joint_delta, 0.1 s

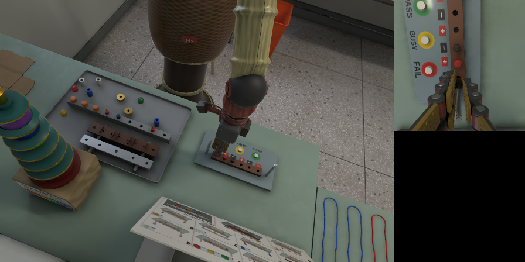R joints -12 39 32 76 0 33 -63, 647 130 73, -1 0 -100, 96 -27 -1, 10. Torso joints 340. Base. Camera 1016 -1 743, -53 8 -84, -6 99 13

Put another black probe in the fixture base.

R500504503499500491500490 B500500500
